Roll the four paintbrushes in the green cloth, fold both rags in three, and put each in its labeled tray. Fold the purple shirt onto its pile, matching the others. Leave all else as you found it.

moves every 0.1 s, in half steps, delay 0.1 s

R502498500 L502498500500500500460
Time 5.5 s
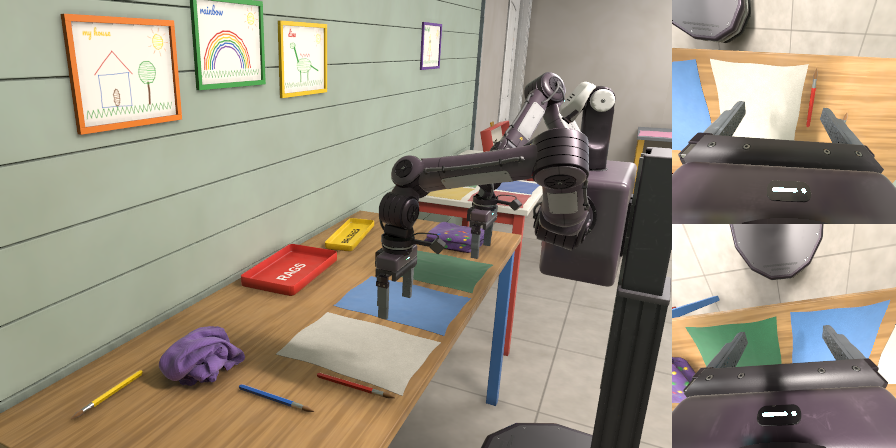C518 R605640621500600500448500414110e656530667 L532634520500600500448500414110e601547494

L496508496500500500460
L486524493500500500460
L474540487500502500500
R502500502 L461552481
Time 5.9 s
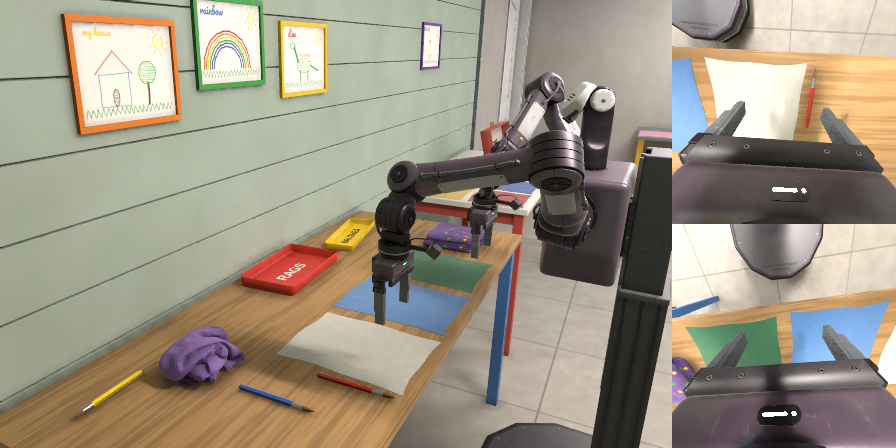C518 R605640621500600500448500414110e656530666 L529638518501600500448500415109e599548494

L457558480500502502460
L457558478500502502460
L459558477500504502460
L459558479498502502472
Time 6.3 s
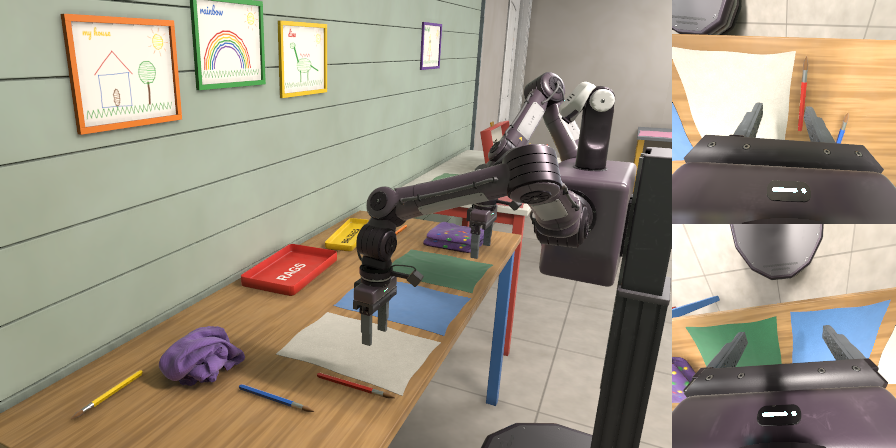C518 R605640621500600500448500414110e656530667 L520651513501600500447501415053e590554495

L459556481498502502500
L463550481
L471540485
L478530489500502502500
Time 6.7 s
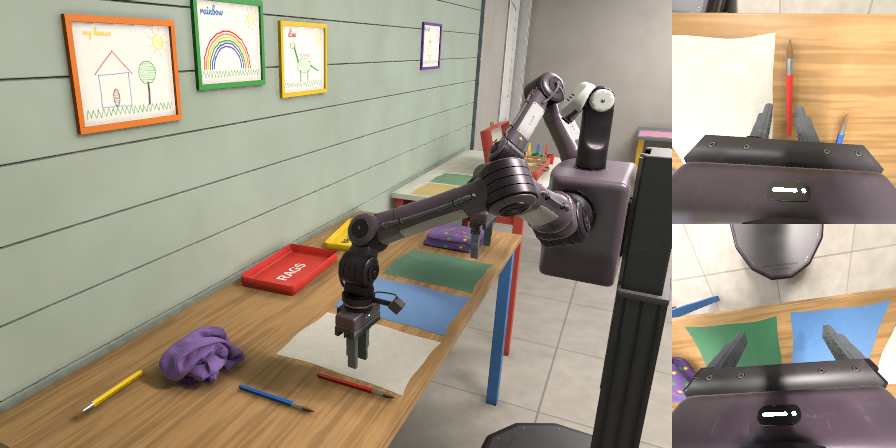C518 R605640621500600500448500414110e656530667 L511663509501600500445500416032e580561498

L488518492
hold
L502498502
hold
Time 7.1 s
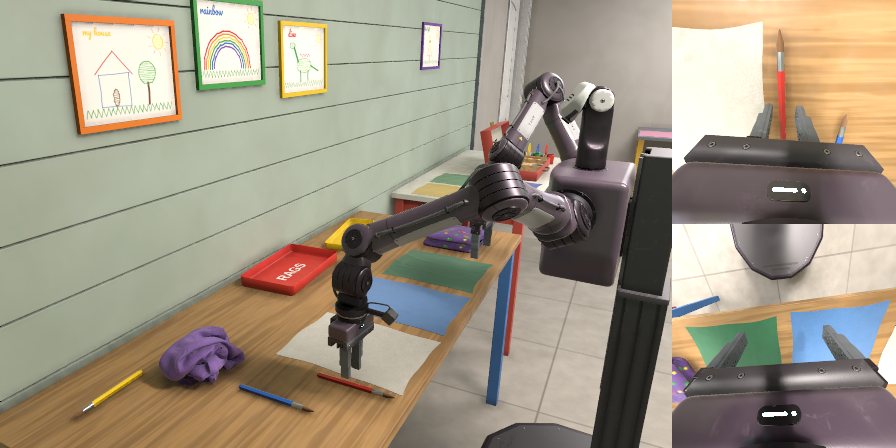C518 R605640621500600500448500414110e656530667 L508667508500600500444500417032e577564500

hold
hold
L504496500
L506494500
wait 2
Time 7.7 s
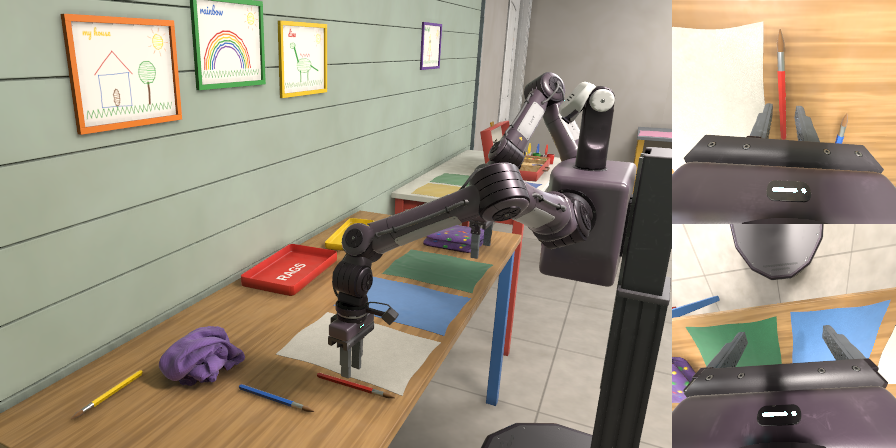C518 R605640621500600500448500414110e656530667 L508667508500600500444500417032e577564499

hold
L504514502500494500500
L504528504500488500500
L504534502500484500500
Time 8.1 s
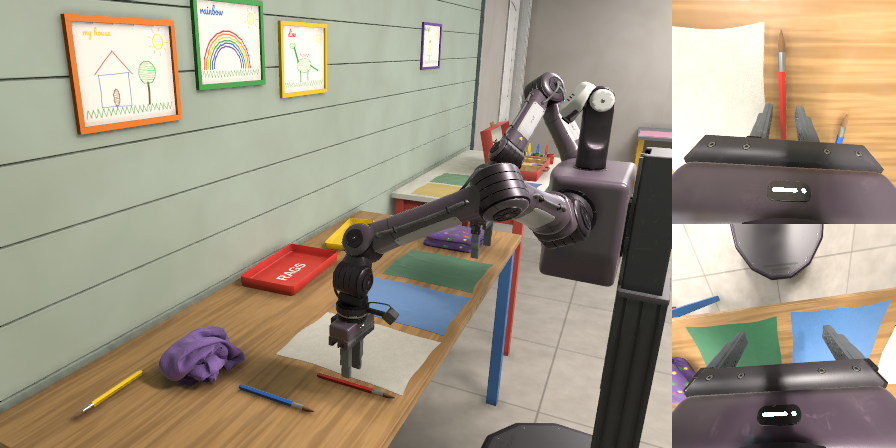C518 R605640621500600500448500414110e656530667 L508668508500600500446500416032e577565499

L504530502500486500500
L504518502500492500500
hold
hold
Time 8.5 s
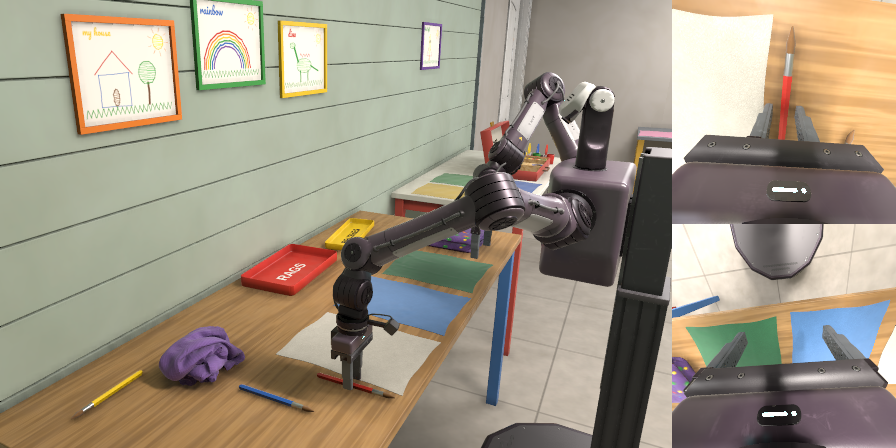C518 R605640621500600500448500414110e656530667 L509675508501600500454500411032e575568499

hold
hold
L502500500
L502504500
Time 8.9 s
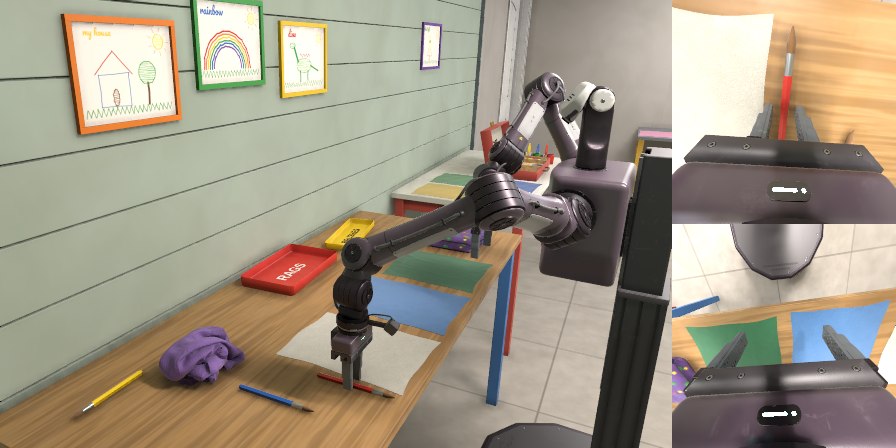C518 R605640621500600500448500414110e656530667 L508675508500600500454500411032e575568499

L504506500
L504508500
L504508502
L502506500
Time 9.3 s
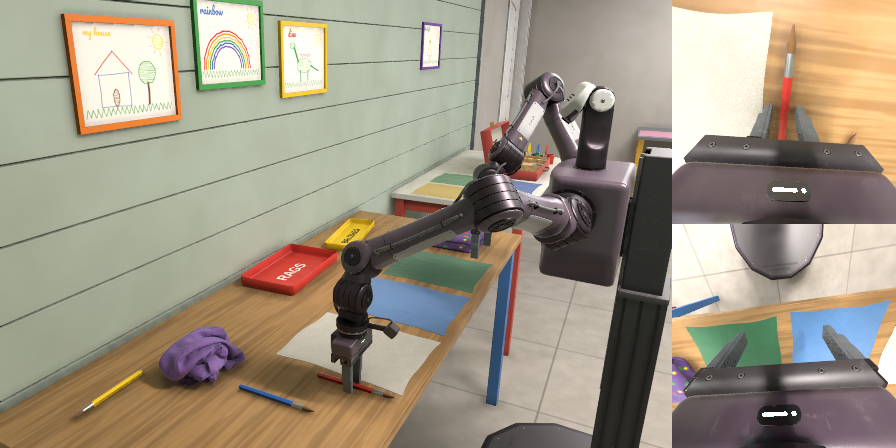C518 R605640621500600500448500414110e656530667 L508677508500600499454500411032e575569499

L502508500
L502498500
hold
hold
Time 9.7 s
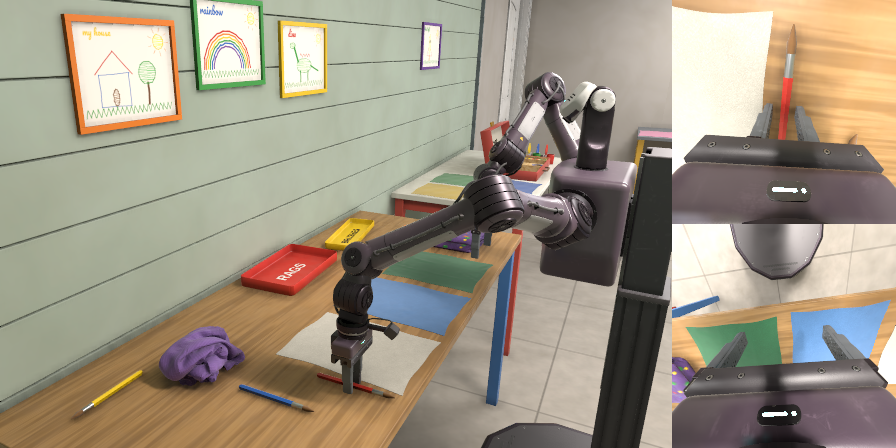C518 R605640621500600500448500414110e656530667 L508677508500600500454500411032e574570499

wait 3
L504498502500500500495
hold
hold
L504498500500500502500
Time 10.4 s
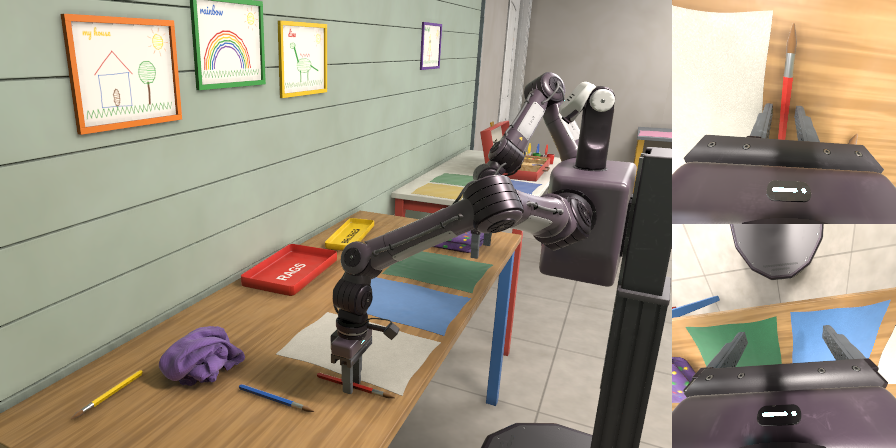C518 R605640621500600500448500414110e656530667 L508677508500600500454500411032e574570499

L502498500500500502495
hold
L502498500500500500495
hold
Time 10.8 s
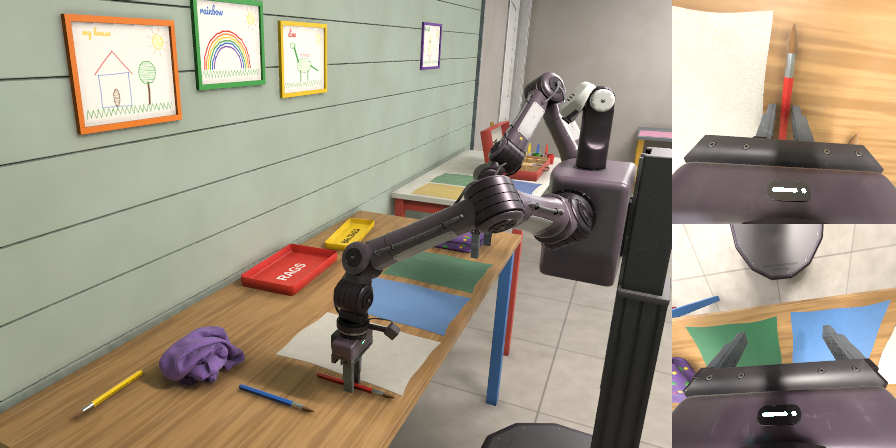C518 R605640621500600500448500414110e656530667 L508677508500600500454500411022e575570499

L504498500500500500495
hold
L504498500500500500496
hold
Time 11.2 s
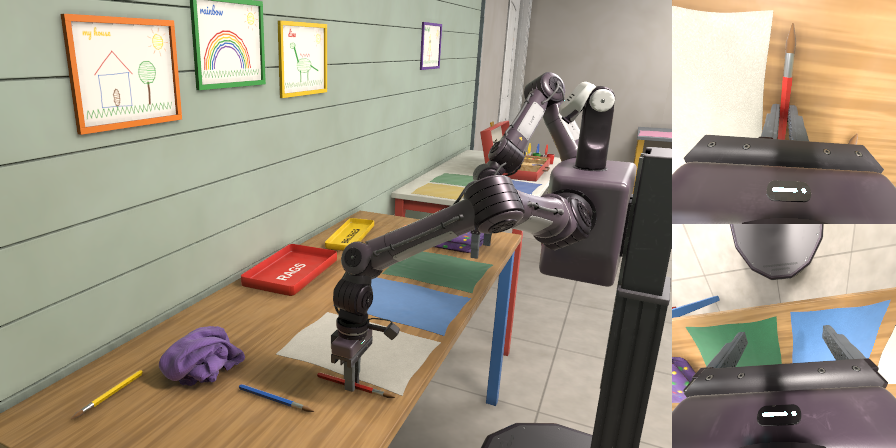C518 R605640621500600500448500414110e656530667 L508677508500600500454500411012e575570499

hold
hold
L502474500
L504450502
L509430516500502502500
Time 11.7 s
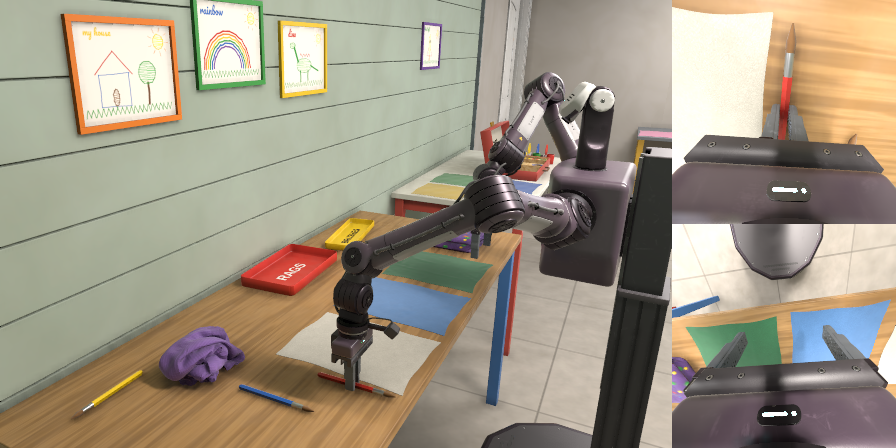C518 R605640621500600500448500414110e656530667 L508675508500600500454500411012e575569499

L515424531500506500500
L520430549500512500500
L526442563500516500500
L529448569500518500500
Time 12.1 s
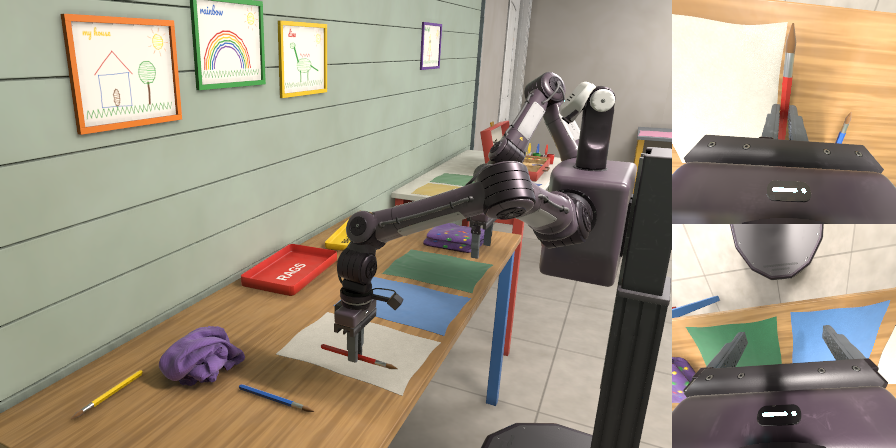C518 R605640621500600500448500414110e656530667 L511660515499600500450500413012e580562498

L529450569500518500500
L526454563500516498500
L524458557500512498500
L520466545500510500500
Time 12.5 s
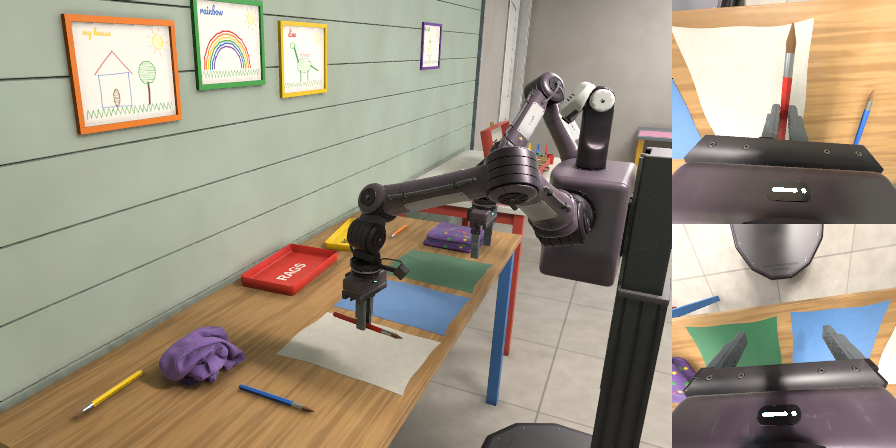C518 R605640621500600500448500414110e656530667 L516650530499600500439499421012e582555501

L515476535502508500500e503482516
L509486520e498488512
L504494506500502500500
hold
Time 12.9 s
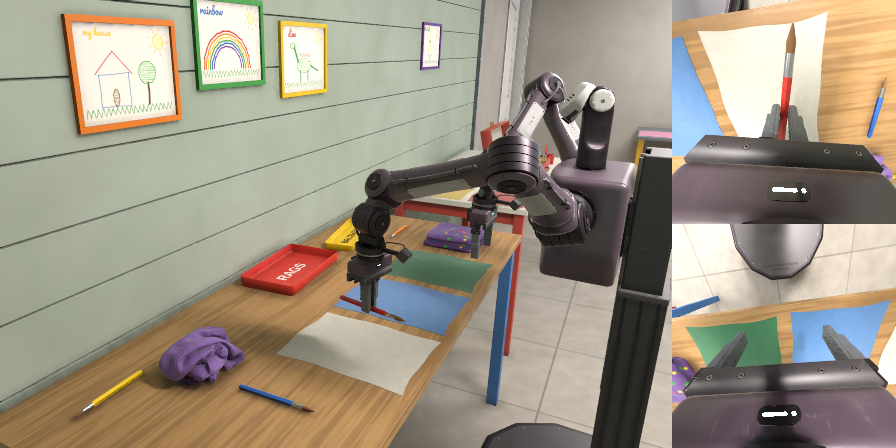C518 R605640621500600500448500414110e656530667 L519644537500600500435500424012e583552503

hold
hold
B505494500
B514484500
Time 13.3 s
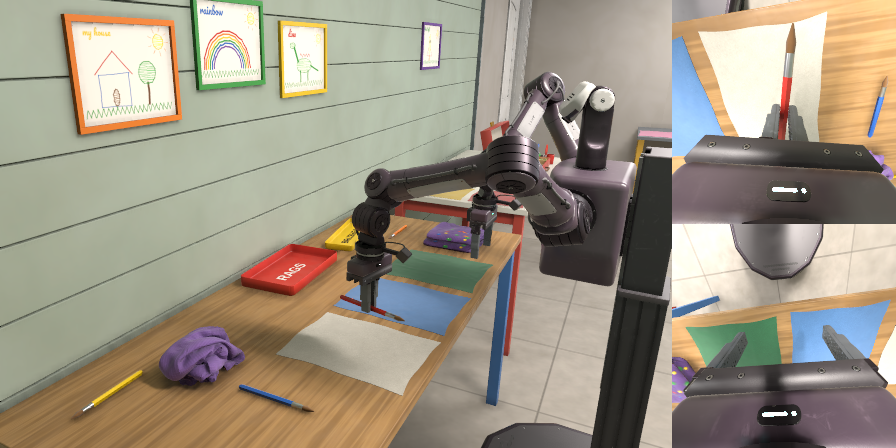C518 R605640621500600500448500414110e656530667 L519645537500600500434500425012e583552503

B524473500
B532465499
B537459499
B538457500
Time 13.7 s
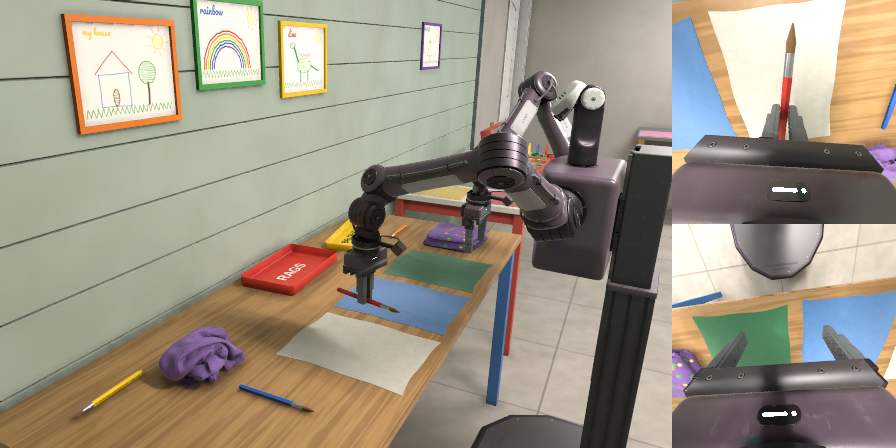C518 R602640635500600500448500414110e653530681 L516644551500600500434500425012e580551517

B537458500
B533463500
B527470500
B518480500
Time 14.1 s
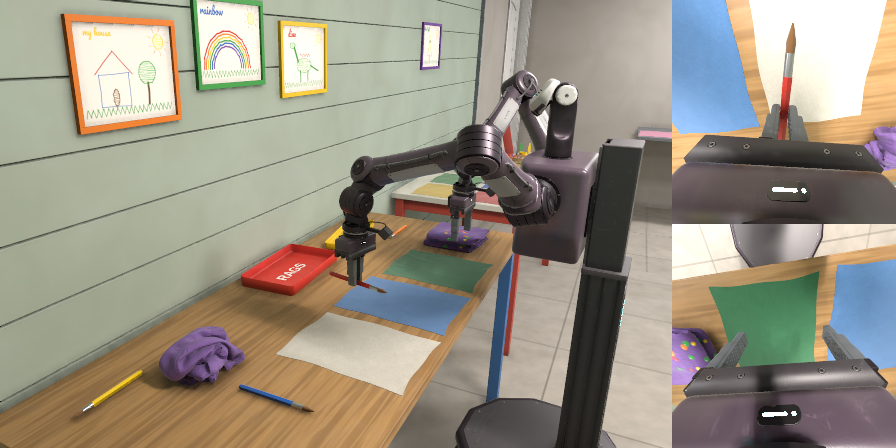C518 R598640660500600500448500414110e649530704 L512644576500600500434500425012e576552541

B508491500
hold
hold
hold
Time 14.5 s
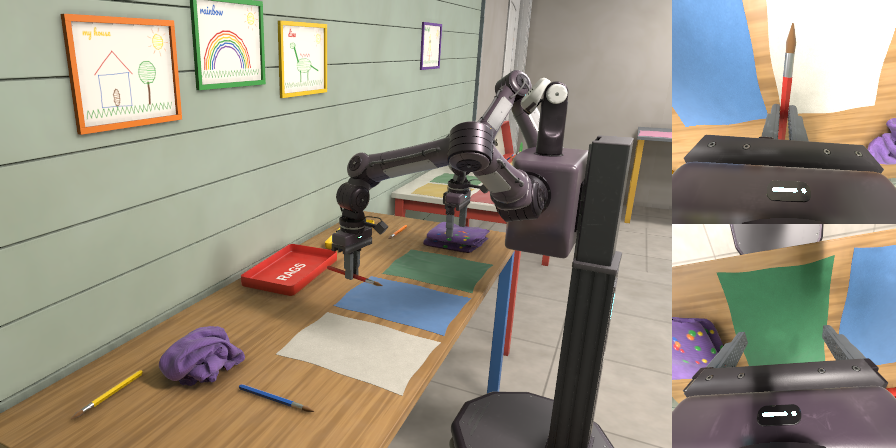C518 R597640667500600500448500414110e647530711 L510644583500600500434500425012e575552548

hold
hold
hold
hold
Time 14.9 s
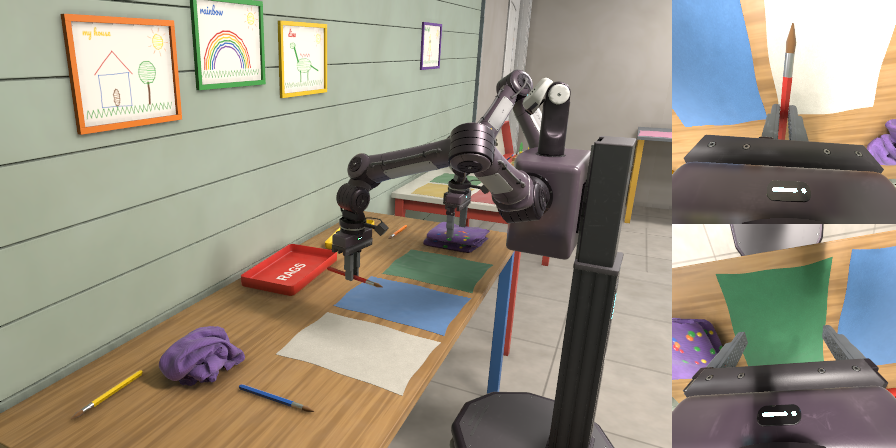C518 R596640666500600500448500414110e647530711 L510644582500600500434500425012e574552548

hold
hold
R498498502500504500500
R492496504498510502500
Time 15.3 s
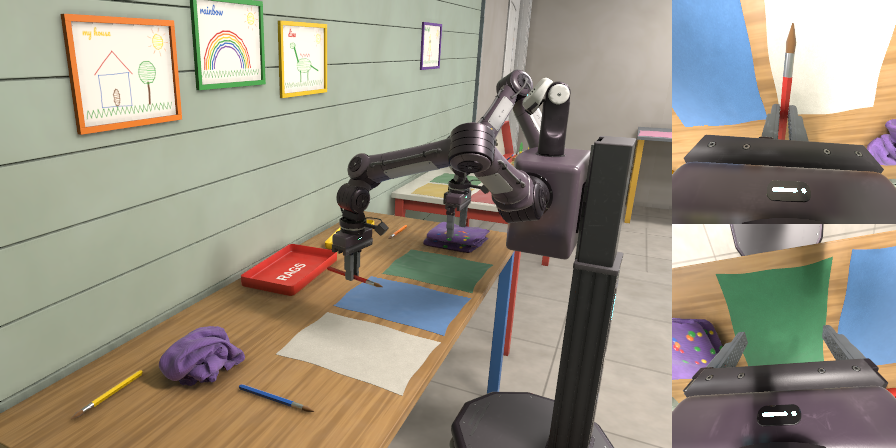C518 R597640666500600500448500414110e647530711 L510645582500600500434500425012e575552548

R484494505496520502500
R476492507496528502500
R468490509496536502500
R460488511496544504500
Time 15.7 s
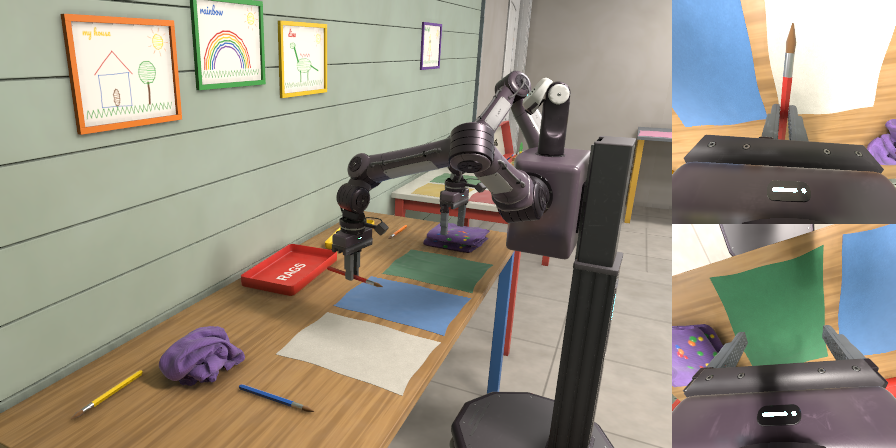C518 R593639667499600498437498423110e646531713 L510644582500600500434500425012e575552548

R455488516494554504500
R449488524492562504500
R443488530490568502500
R439488538490576502500e483520517
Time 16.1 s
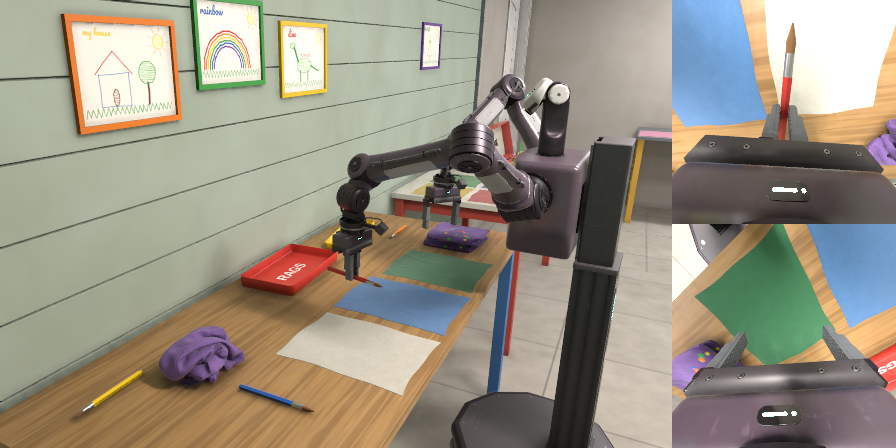C518 R582637670495600495412493454110e643535717 L510645582500600500434500425012e575552548

R438488546490582502500
R438490552490588500500
R440494562488592498500
R443500572488596496500e479530523
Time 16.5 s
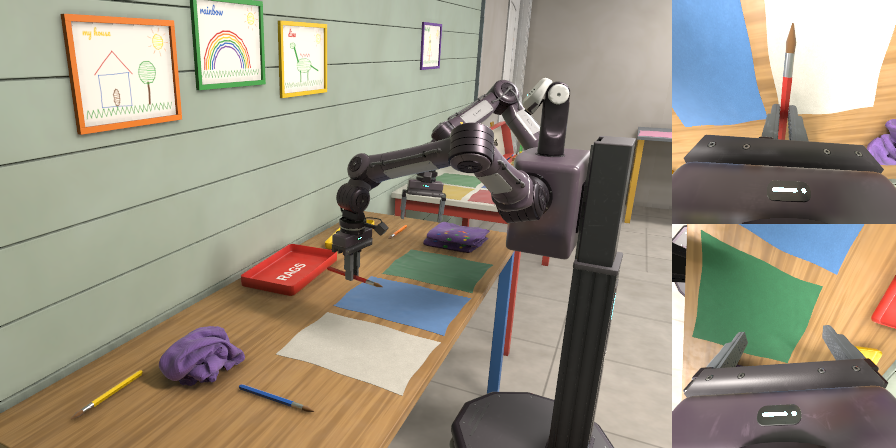C518 R568634680491599491401492515110e640540721 L510644582500600500434500425012e575552548

R445504580488602494500e481530519
R451508588488604494500e481534521
R459512596488606494500e483538525
R468516599488608492500e483540525
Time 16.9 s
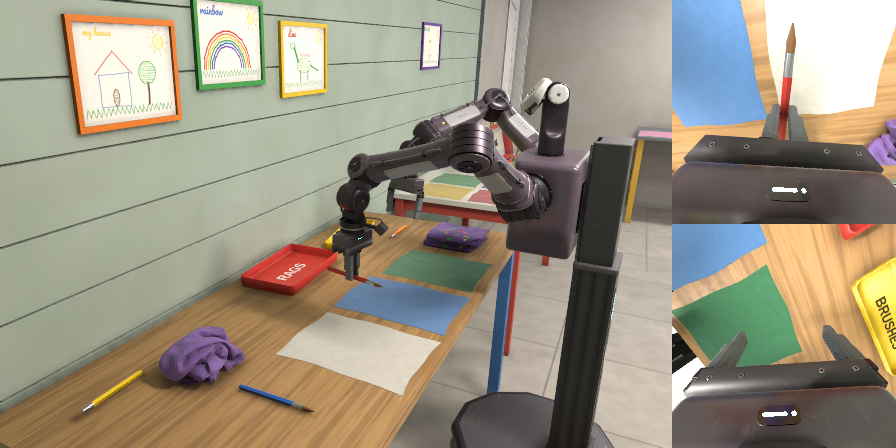C518 R555635697488599490440501580110e636547727 L510645582500600500434500425012e575552548

R476522603488608490500e483540523
R484526605490608490500e483540521
R494530606492606490500e485540519
R504532606494602490500e487540516
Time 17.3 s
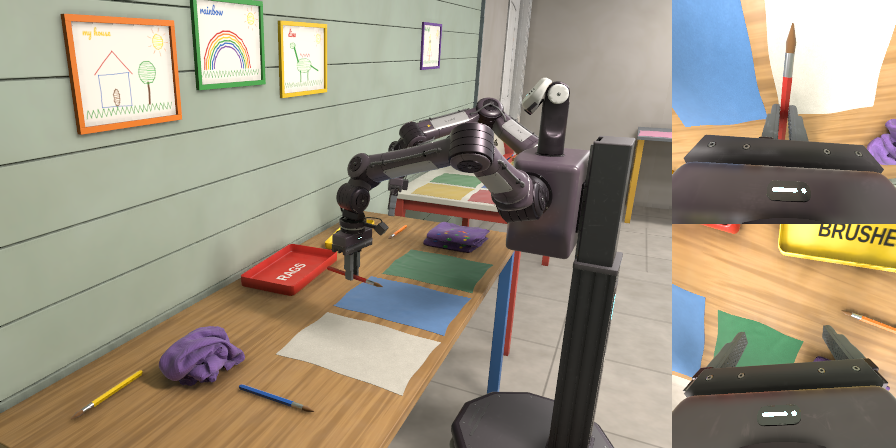C518 R548640720487599491519511598110e633555732 L510644582500600500434500425012e575552548

R512534602494600490500e489540516
R518534597494596490500e489540514
R523534593496592490500e488538512
R527532585498586492500e490536512
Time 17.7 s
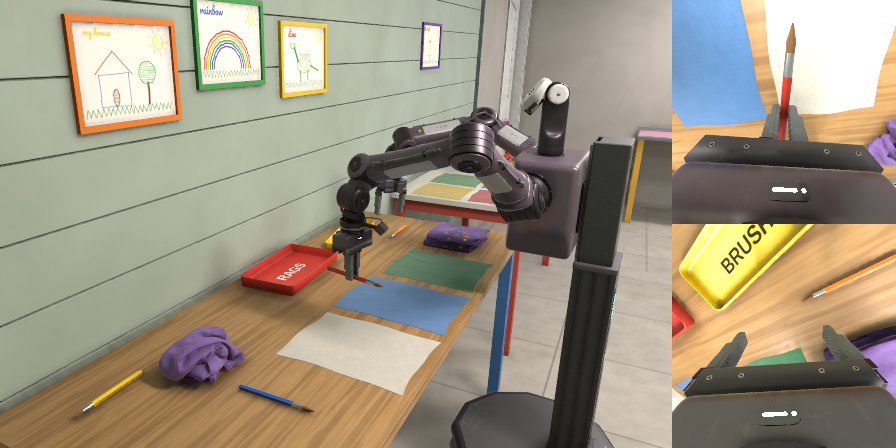C518 R550648742490599495582511556110e631564737 L510644582500600500434500425012e575552548

R533530577500578492500e490534510
R535530569500572492500e490532506
R534526561500566492500
R534522553502558494500
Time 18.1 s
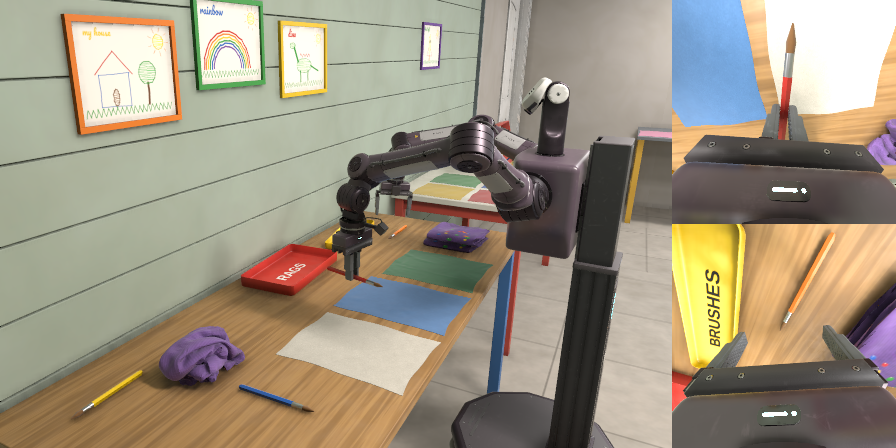C518 R555655760495600498600505498110e631570740 L510645582500600500434500425012e575552548

R530518543502548496500
R525516535502538496500
R521510527500528496500
R517508517500520496500
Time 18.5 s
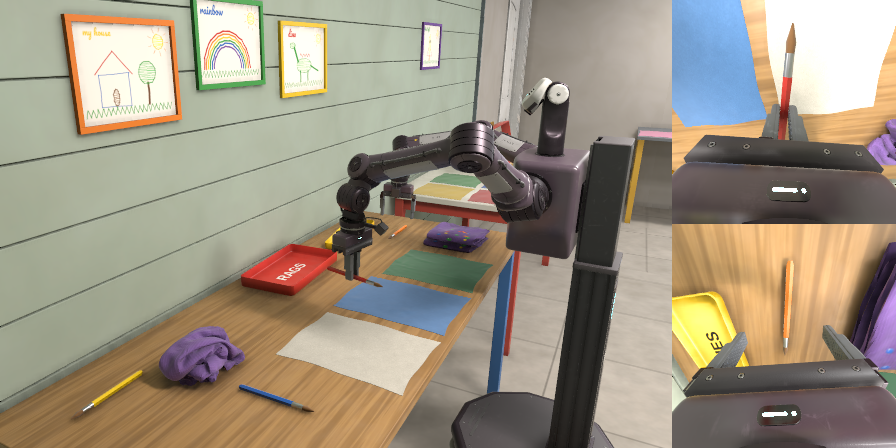C518 R561660770498600500592501461110e631575742 L510644582500600500434500425012e575552548

R510504510502512498500
hold
hold
hold
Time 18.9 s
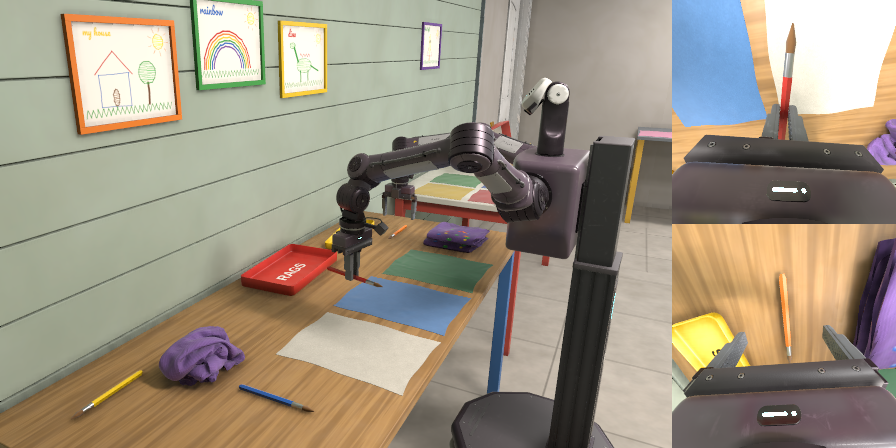C518 R563661773500600500587500451110e630577742 L510645582500600500434500425012e575552548

hold
hold
R508498500
hold
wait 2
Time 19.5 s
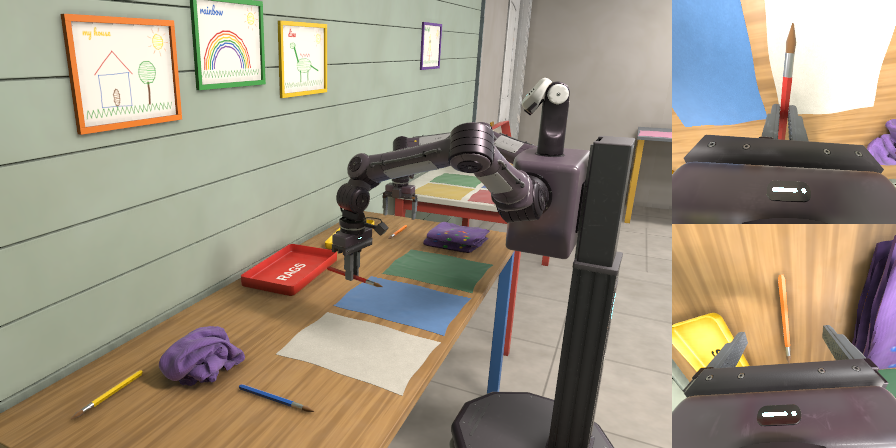C518 R563661773500600500587500452110e631576742 L510644582500600500434500425012e575552548

R504510498500500500460
R506520498500500502460
R506528498498500502460
R504534498
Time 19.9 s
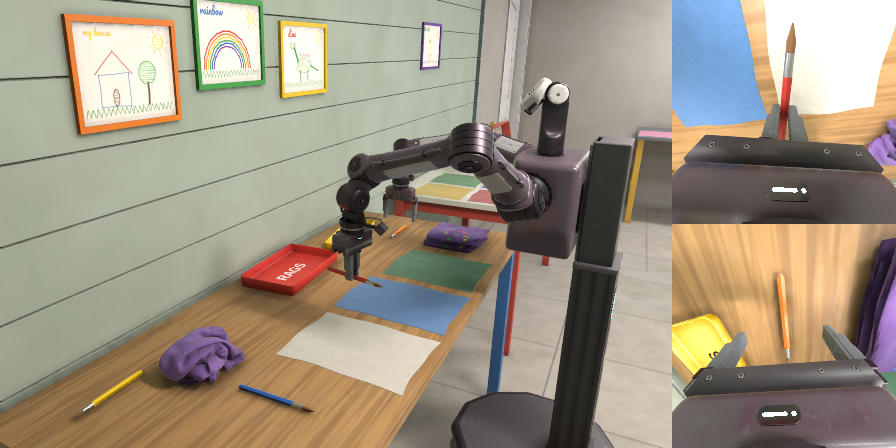C518 R564664773500600500587500451110e632577743 L510645582500600500434500425012e575552548

R502536496500500500460
R502536496500500500460e492514496
R504532498500500500463e492514496
R504528498
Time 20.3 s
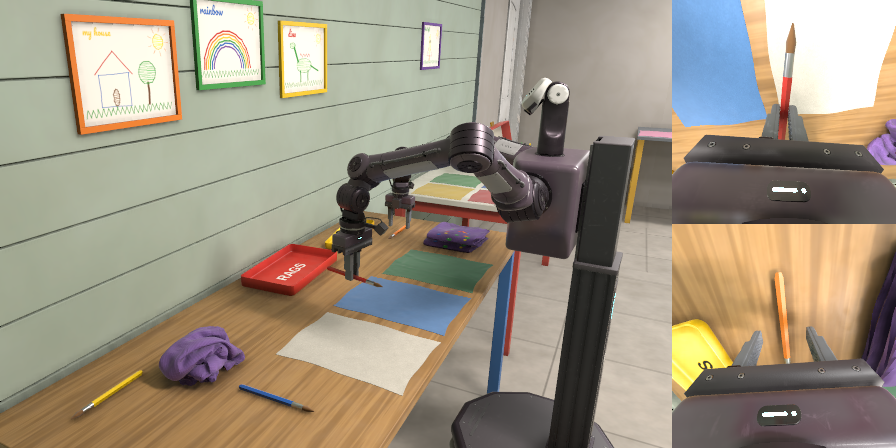C518 R564672772500600500587500451055e631581743 L510644582500600500434500425012e575552548

R504524498
R504516498
R504508498
hold
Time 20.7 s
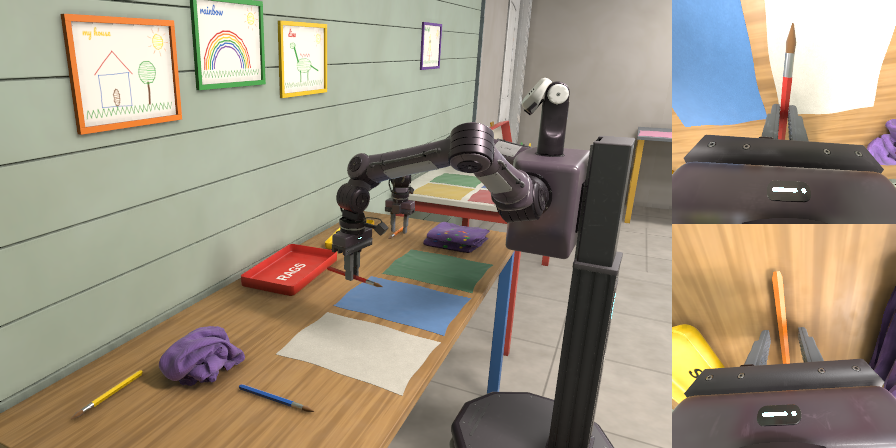C518 R564676772500600500587500452040e630583743 L510645582500600500434500425012e575552548

hold
hold
R504498500500500502495
hold
hold
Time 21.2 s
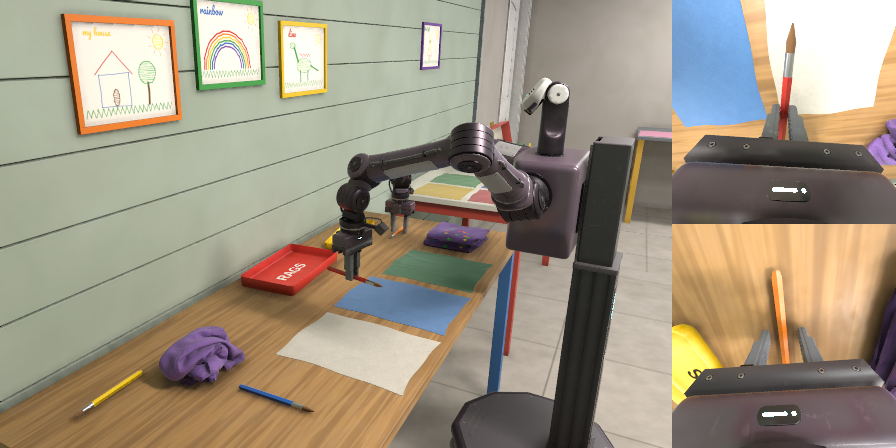C518 R564677772500600500587500451040e631584744 L510645582500600500434500425012e575552548

hold
R504500500500500500495
hold
R504498500500500500495
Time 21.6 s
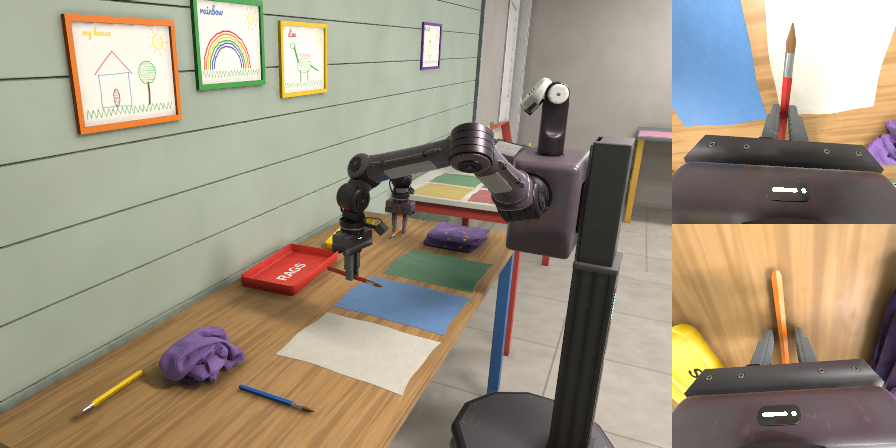C518 R564677772499600500587500452030e631584744 L510644582500600500434500425012e575552548

hold
R502498500500500500495
hold
R504500500500500500495
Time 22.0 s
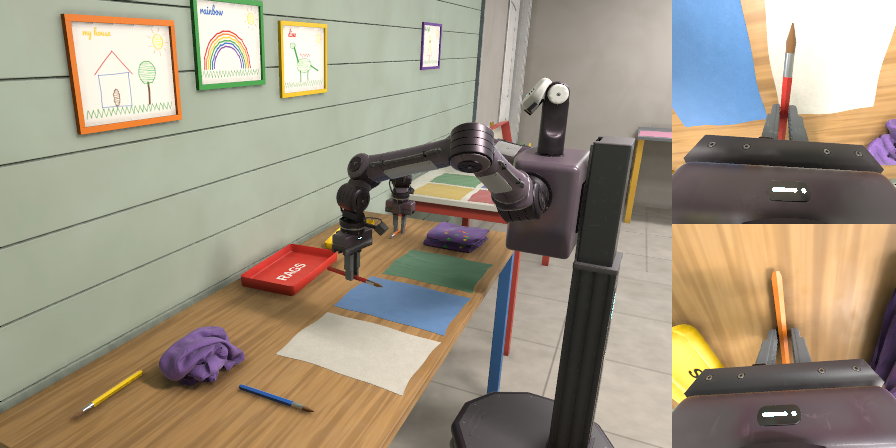C518 R564676772500600500587500452020e631584744 L510644582500600500434500425012e575552548

hold
R504500500500500500495
hold
R504498498500500500497
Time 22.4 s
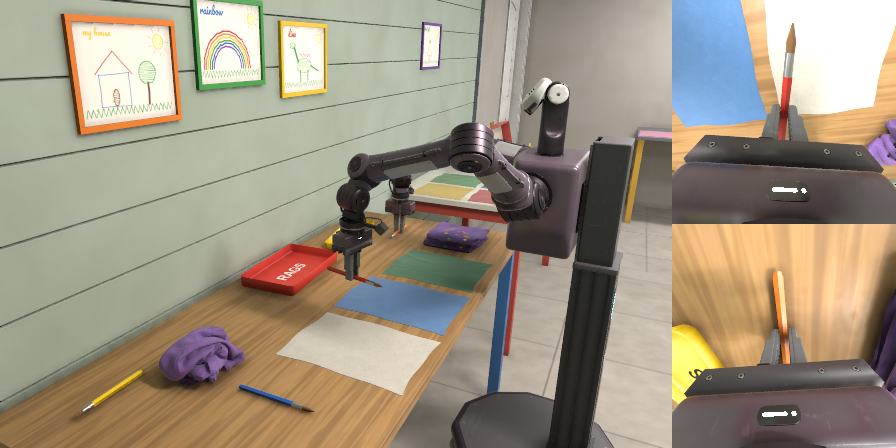C518 R564677772500600500587500451012e631584744 L510644582500600500434500425012e575552548

hold
R504500500500500500497
R504500500500500500497
R504498500500500500497
R504498500500500500497
R502500500500500502497
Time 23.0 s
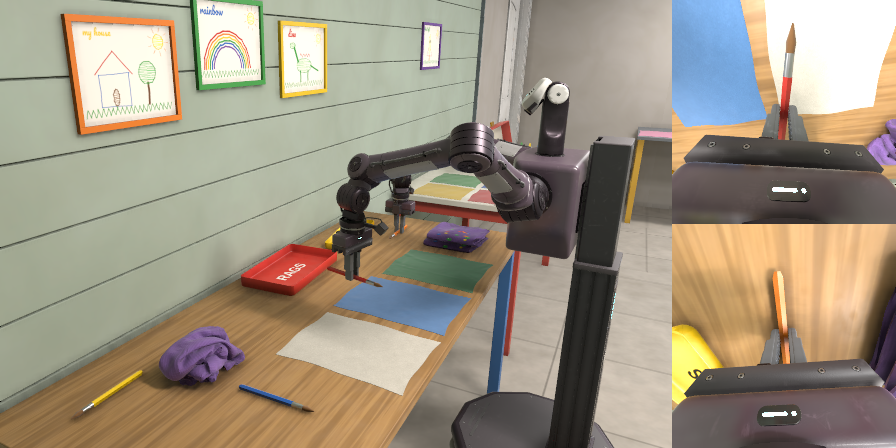C518 R564677772500600500587500451012e631584744 L510645582500600500434500425012e575552548

R502500500500500502497
R504498500500500500497
R504486500500500500497
R504466500500500500497
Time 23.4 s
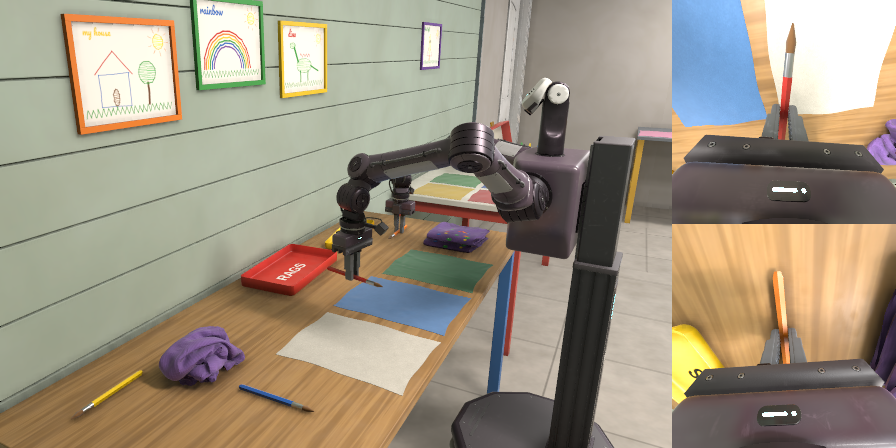C518 R564676772500600500587500452012e631584744 L510644582500600500434500425012e575552548

R508444494500500500497
R515428481500502500497
R529434465500502500497
R544458444500500500497
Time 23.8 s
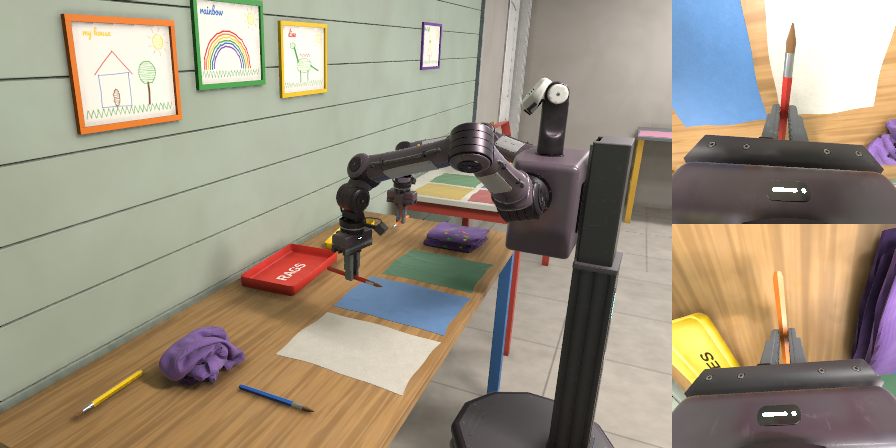C518 R565664769499600500587501451012e634577745 L510645582500600500434500425012e575552548

R552478432498500500497
R551484430498502500497e551480520
R551484428500502500497
R553484426500500498497 L502498500
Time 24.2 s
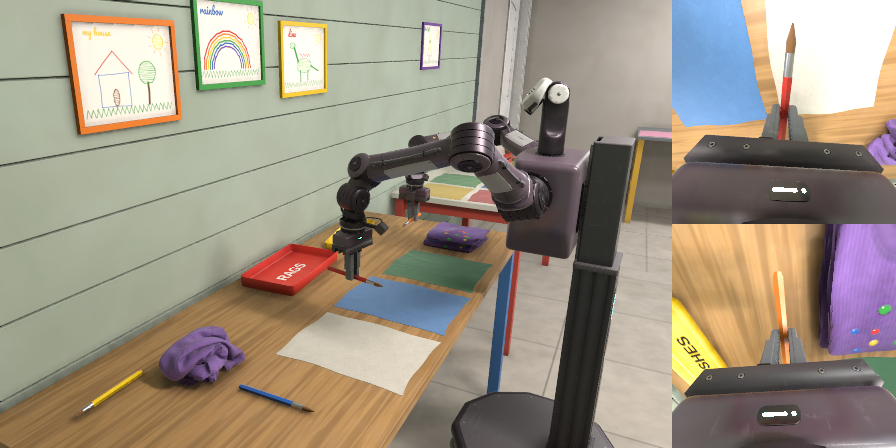C518 R576659755499600500587501450012e648571751 L510644582500600500434500425012e575552548

R553484428498500498497e536484507
R551486428498500500505e532476501
R549488430e528482501
R548488436
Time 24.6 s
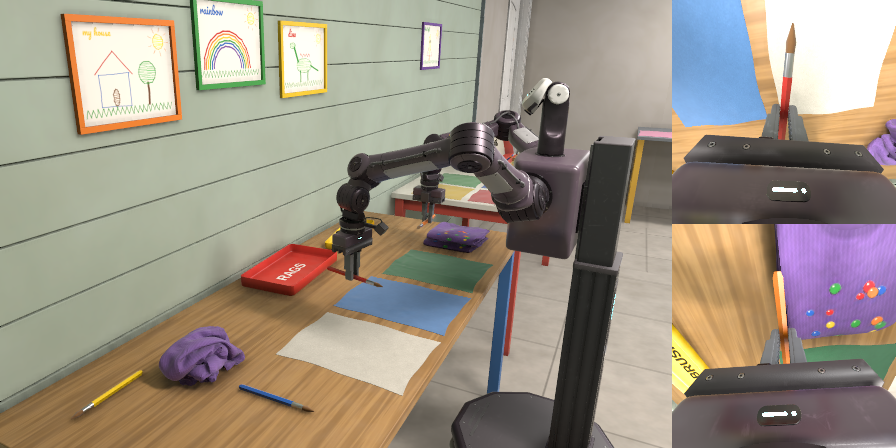C518 R587655738499600500587501450012e657567753 L510644582500600500434500425012e575552548

R540488449
R531490461e510492500
R521494475e504488496
R510498490500502500500e498492496
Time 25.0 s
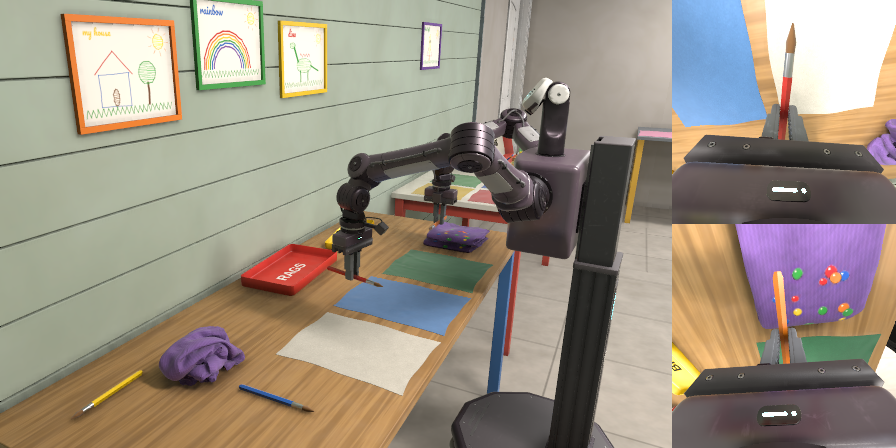C518 R595653728499600500587501450012e662565754 L510644582500600500434500425012e575552548

R504500498
hold
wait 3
R500498500
hold
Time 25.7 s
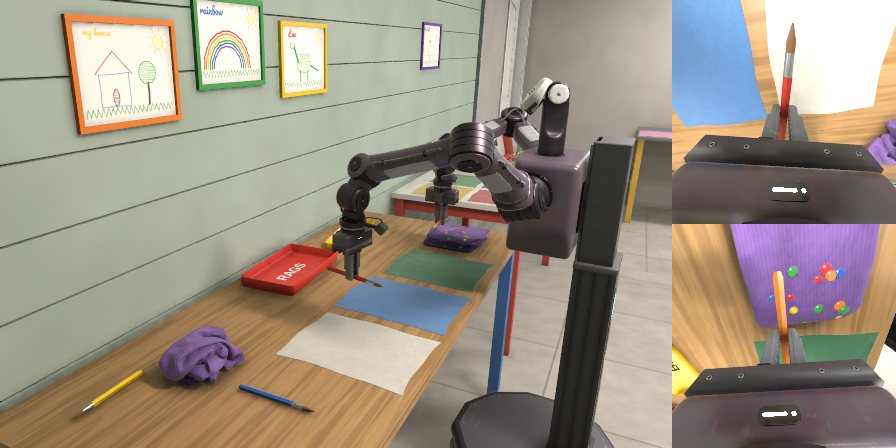C518 R596653727499600500586500450012e663564753 L510644582500600500434500425012e575552548

hold
hold
B500496500
B500485500
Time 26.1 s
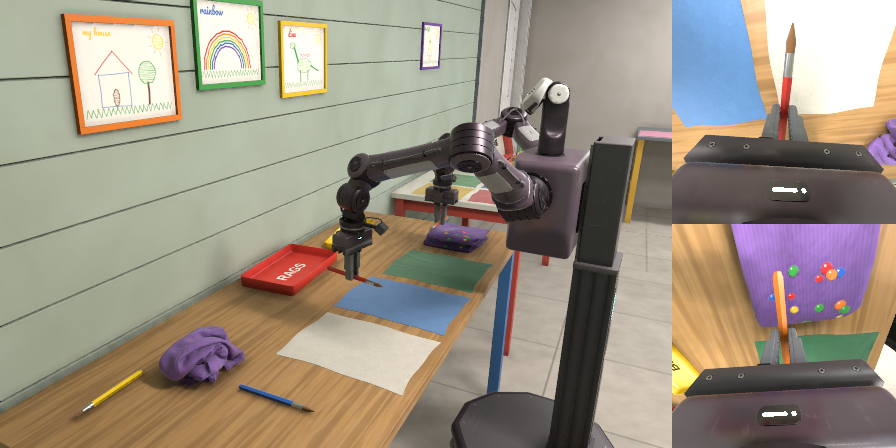C518 R595653727499600500586500450012e662564753 L510644582500600500434500425012e575552548

B500470500
R508502508498500500500 B500456500
R508502510 B500447500
B500444501
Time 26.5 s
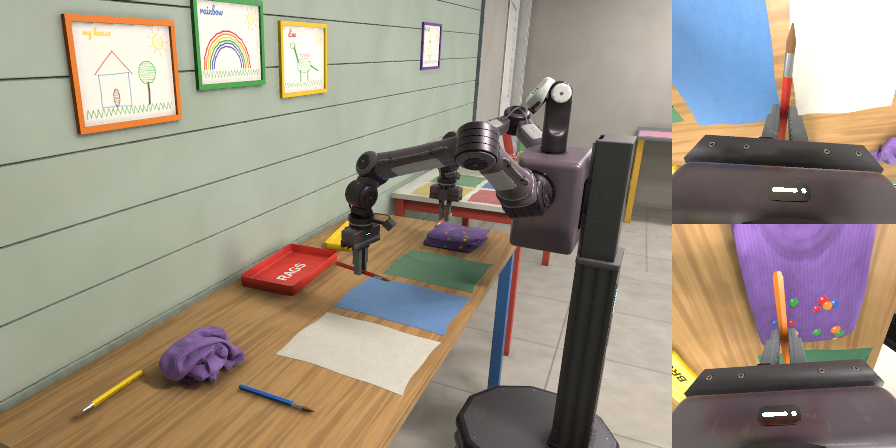C518 R603653740500600500586500450012e669564764 L518644595500600500434500425012e581551558

B501448501
B501456501
B500468500
B500484500
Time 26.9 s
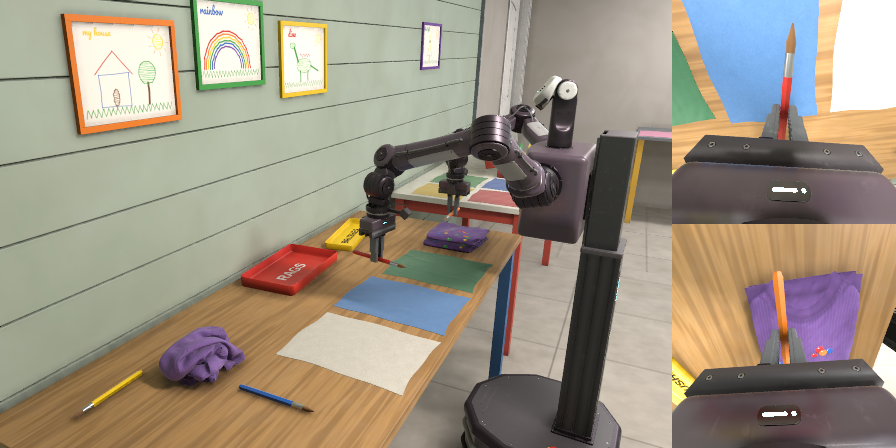C518 R614653759500600499587500450012e680564783 L529644614500600500434499425012e592552577

hold
hold
hold
hold
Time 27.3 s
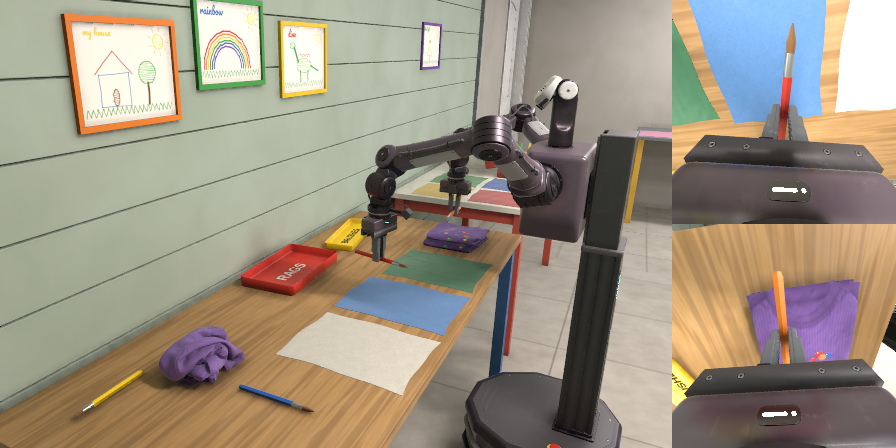C518 R614653760500600500587500450012e682564787 L530645615500600500435500424012e595552581

hold
hold
hold
hold
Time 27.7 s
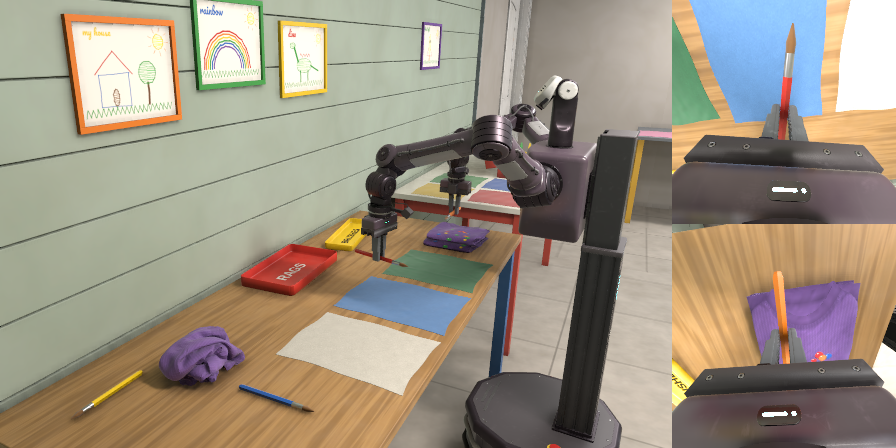C518 R615653761500600499586500450012e682564787 L530644615500600500434500425012e595552581

L516502509500508500500
L533504523500516500500
L545506534500524500500
L553510540500528500500
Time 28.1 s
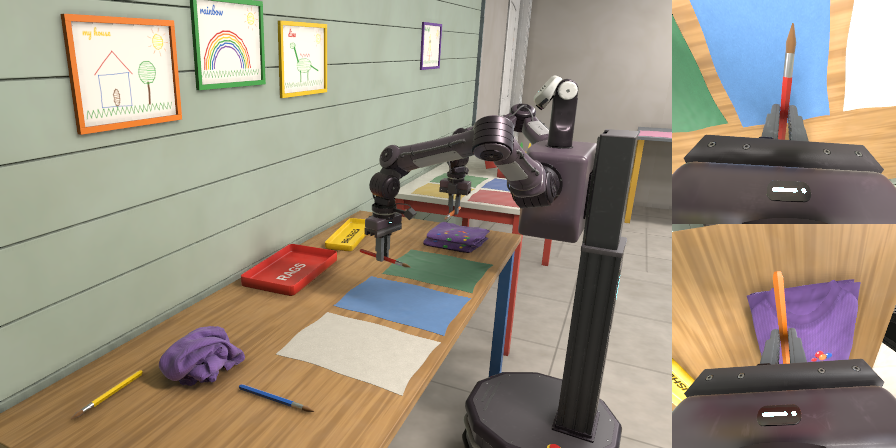C518 R615653760500600500587500450012e682564787 L534645618500600500428500430012e595552580

L557512540500530500500
L557512540500530500500
L558512542500530500500
L556512542502530500500
